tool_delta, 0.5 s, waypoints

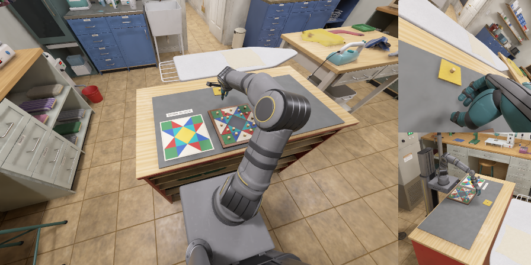R 139 502 610, -3 100 3, 40 -1 92, 22, tips 13 22 105, 18 57 105, 3 57 105. Base. Head -14 54. Camera 574, 0 81 58, 100 0 0

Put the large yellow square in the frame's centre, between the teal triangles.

R555607516499497468501t500500500i500500500m500500500 B500500500
